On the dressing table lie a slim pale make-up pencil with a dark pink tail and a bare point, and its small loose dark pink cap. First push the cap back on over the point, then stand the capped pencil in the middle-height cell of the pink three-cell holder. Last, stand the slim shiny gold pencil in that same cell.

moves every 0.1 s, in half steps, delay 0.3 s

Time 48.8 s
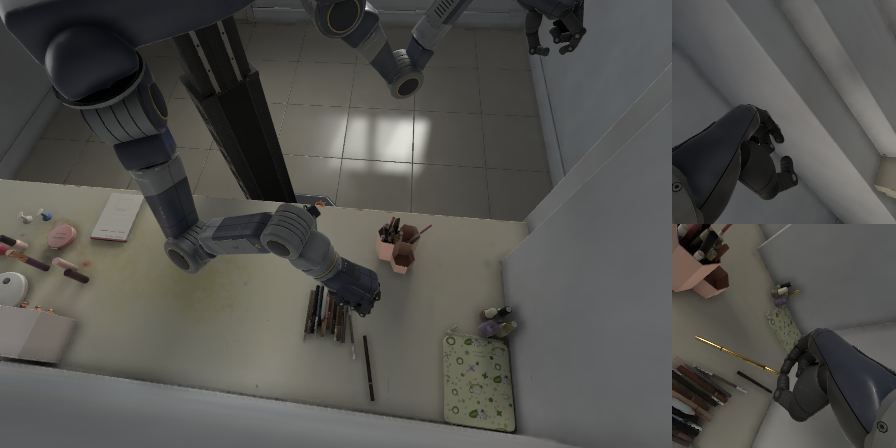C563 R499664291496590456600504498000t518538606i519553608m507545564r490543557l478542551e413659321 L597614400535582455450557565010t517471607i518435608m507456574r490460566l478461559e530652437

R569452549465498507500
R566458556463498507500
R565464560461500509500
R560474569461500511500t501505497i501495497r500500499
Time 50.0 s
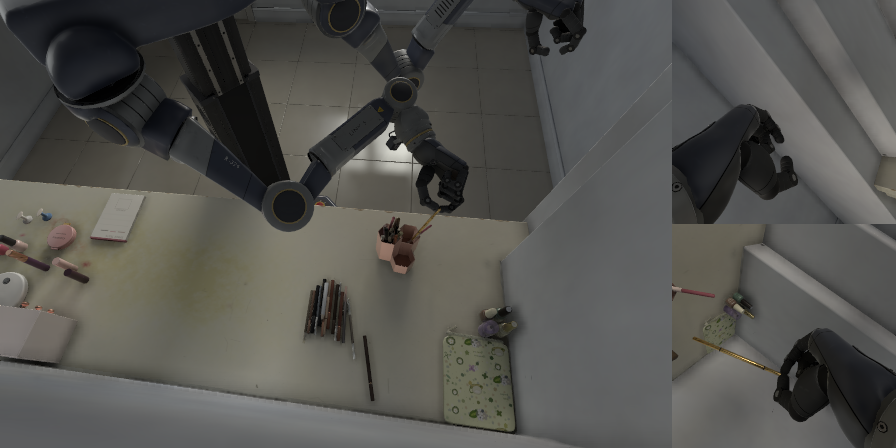C563 R539643331484519403597523488000t518538606i519552608m507545564r490543557l479542552e466631332 L598614400535582455449557565010t517471607i518435608m507456574r490460566l478461559e530652437

R495522525494498503500
R495512511498498502500 L496498499
hold
hold
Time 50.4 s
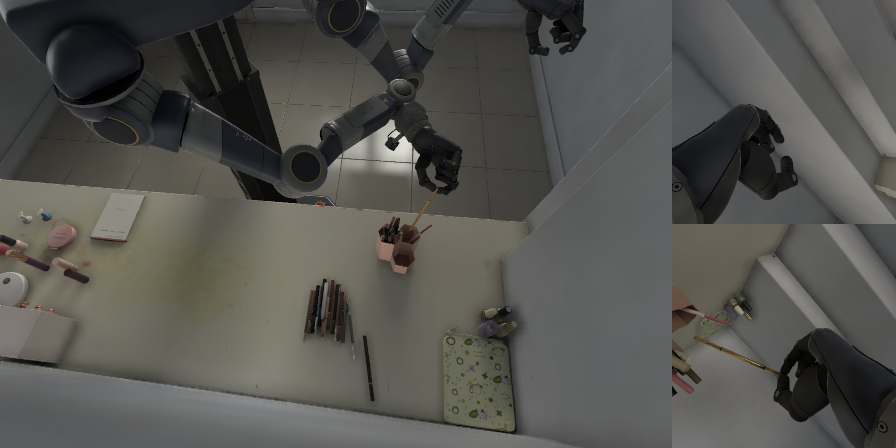C563 R541650346483498402595526483000t517538606i519553608m507545565r490543558l478541552e470631348 L597614400535582455449557565010t517471607i518435608m507456574r490460566l478461559e530652437

hold
hold
hold
R496498499
hold
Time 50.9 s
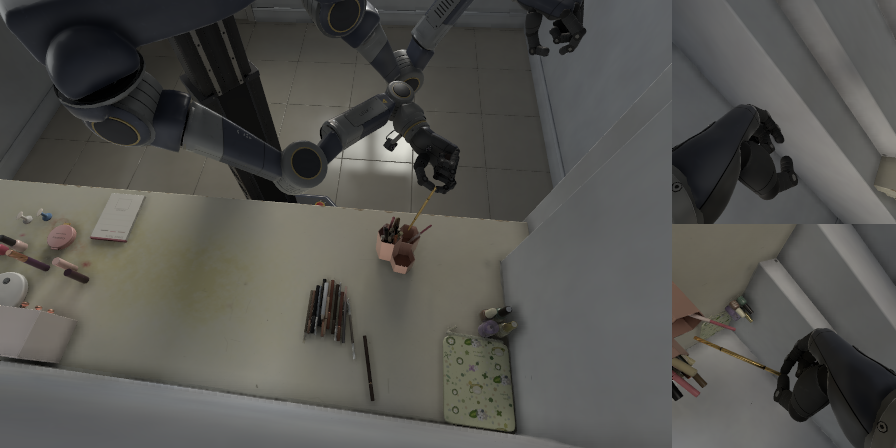C563 R541651347484497401595527483000t517538606i519553608m507545565r490543558l478541552e470631350 L597614400535582455450557565010t517471607i518435608m507456574r490460566l478461559e530652437

hold
R496498501
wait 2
R496502499503500496500
R494506499509502491500
R492516497513502488500
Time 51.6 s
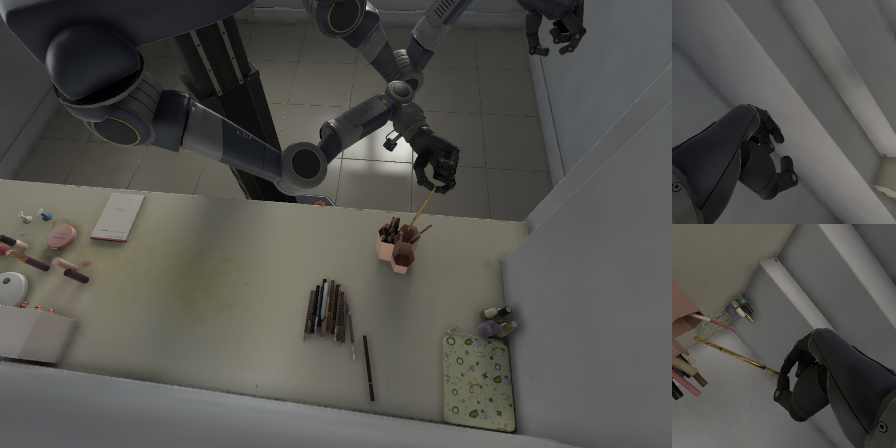C563 R540651347484497401595527483000t517538606i519553608m507545565r490543558l478541552e470631349 L597614400535582455450557565010t517471607i518435608m507456574r490460566l478461559e530652437

R489528493512500486500
R485544490507500491500
R482556488
R485558490
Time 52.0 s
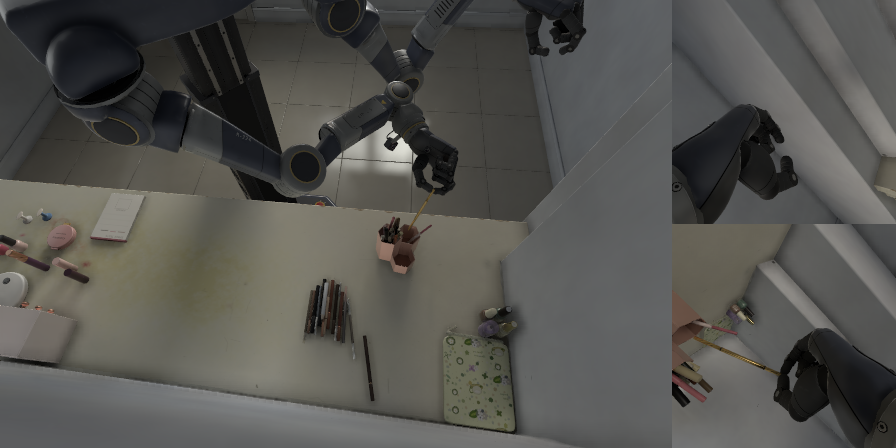C563 R540653347483502402596524484000t517538606i519553608m507545565r490543558l478541552e469633348 L597614400535582455450557565010t517471607i518435608m507456574r490460566l478461559e530652437

R485552490
R487540494502500500500
R489526495
R492516497
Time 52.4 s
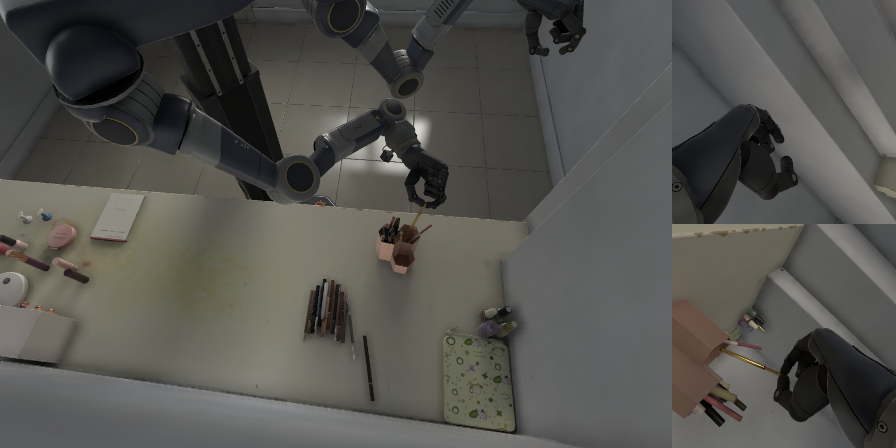C563 R537665344483508402597520485000t517538606i519553608m507545565r490543558l478541552e465638347 L597614400535582455450557565010t517471607i518435608m507456574r490460566l478461559e530652437

R496508499
R498502500
R498500500
hold
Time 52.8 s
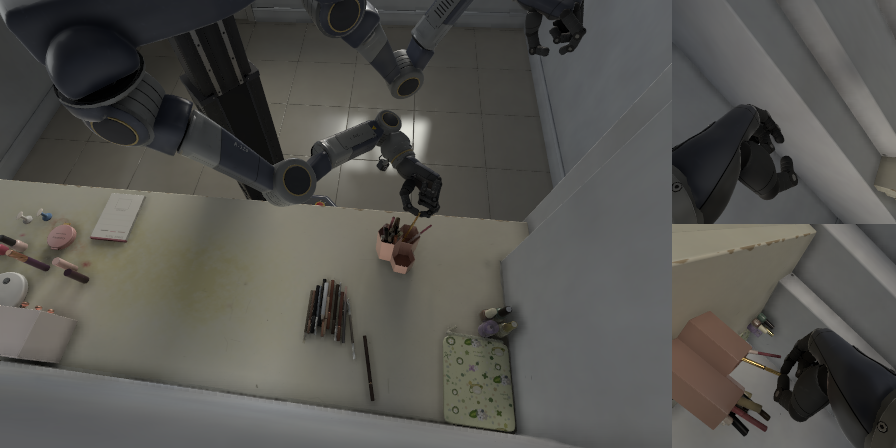C563 R535672343483508402597520485000t517538606i519553608m507545565r490543558l478541552e463640347 L597614400535582455450557565010t517471607i518435608m507456574r490460566l478461559e530652437

hold
R496498501t500502499i500498499
Rt501500500i500499500
Rt500498500i500502500
Rt500497500i500503500
Rt500496500i500505500
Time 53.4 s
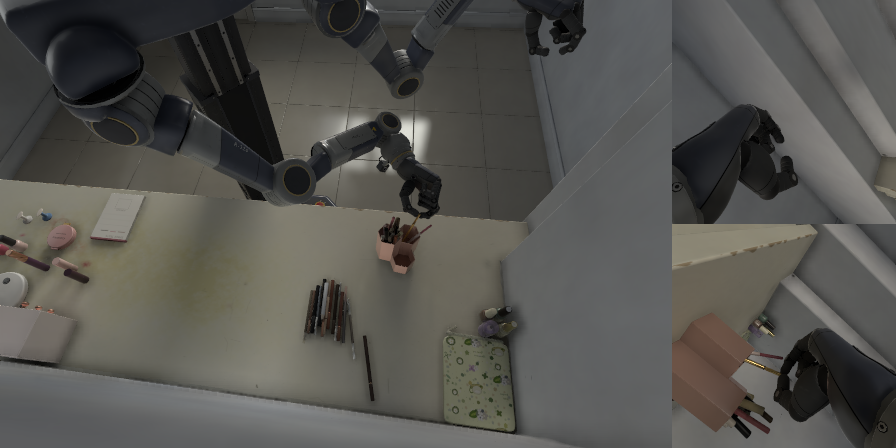C563 R535673343483508402597520485000t517538606i519553608m507545565r490543558l478541552e463640348 L597614400535582455450557565010t517471607i518435608m507456574r490460566l478461559e530652437

Rt500491501i499511500m500499504r500500502l500499502
Rt500494501m499499506r500500503l500499504
Rt500496500m499499507r500498505l500499503
Rm500500505r500499503
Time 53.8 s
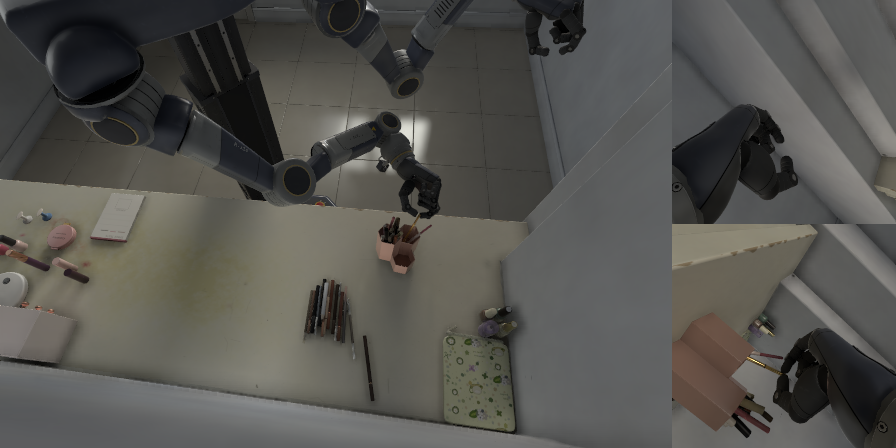C563 R535673343483508402597520485000t517535606i519555608m507545565r490543558l478541552e463640348 L597614400535582455450557565010t517471607i518435608m507456574r490460566l478461559e530652437

Rt500500499m500500503l500500502
R498492500m500500502r500500502
R498484500
R496470501r500500502l501500502
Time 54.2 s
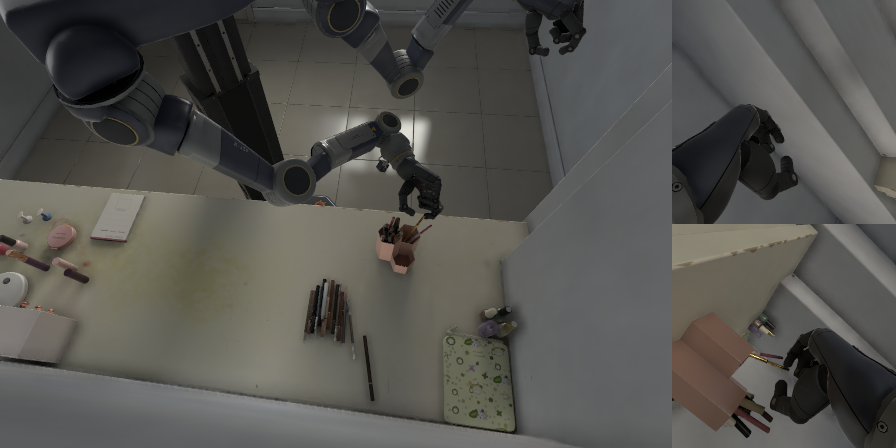C563 R535673343483508402597520485010t518529607i518565608m506544572r490541563l478540556e463640348 L597614400535582455450557565010t517471607i518435608m507456574r490460566l478461559e530652437

R496454501r500500502
R495442507r500499501e512482484
R492438517r500499501e515480492
R488438528e514480502
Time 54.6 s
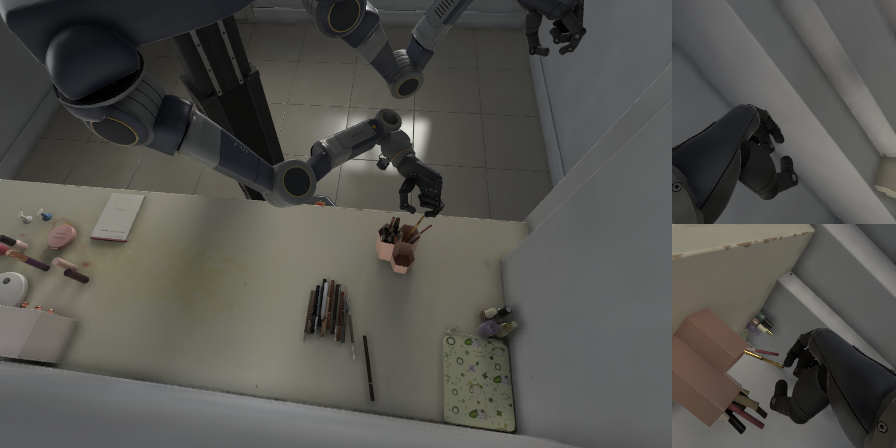C563 R535669343483509402597520485010t518529606i518565608m506544574r490541564l478540558e464640346 L597614400535582455450557565010t517471607i518435608m507456574r490460566l478461559e530652437

R485440536
R487448536
R489462526
R492476515
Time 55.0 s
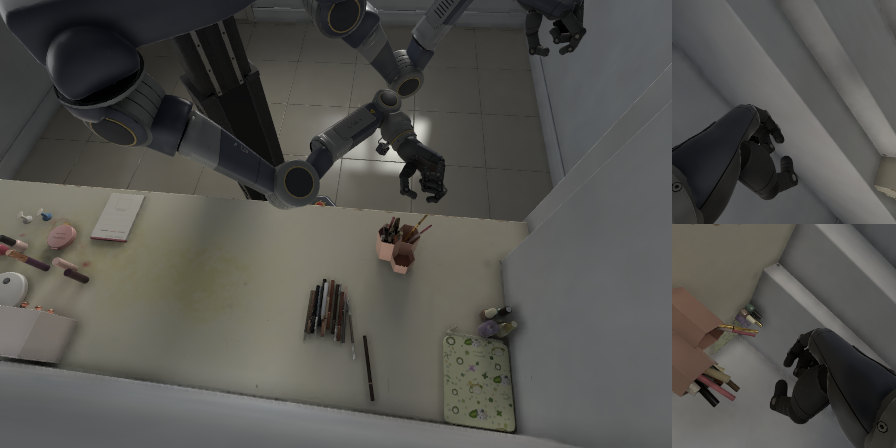C563 R534658345483509402597520485010t518529606i518565608m506544574r490540566l479539559e466636344 L597614400535582455450557565010t517471607i518435608m507456574r490460566l478461559e530652437

hold
hold
hold
hold
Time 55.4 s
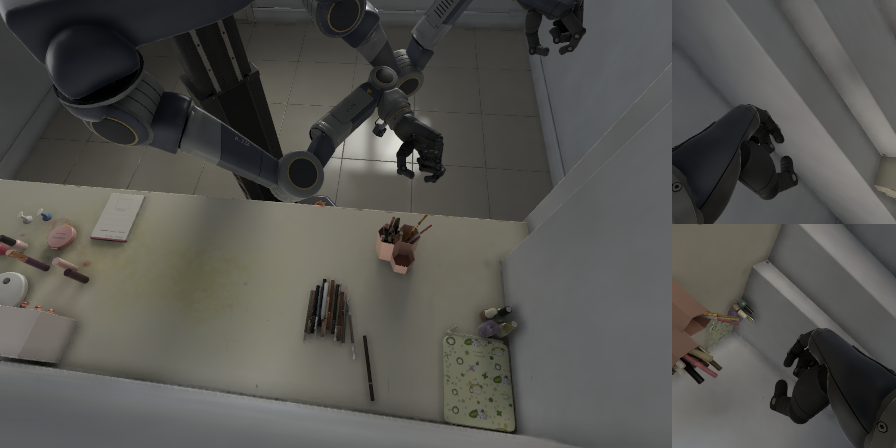C563 R532648352483509402597520485010t518529606i518565608m506544574r490540566l479540559e468633346 L597614400535582455450557565010t517471607i518435608m507456574r490460566l478461559e530652437

hold
hold
hold
hold
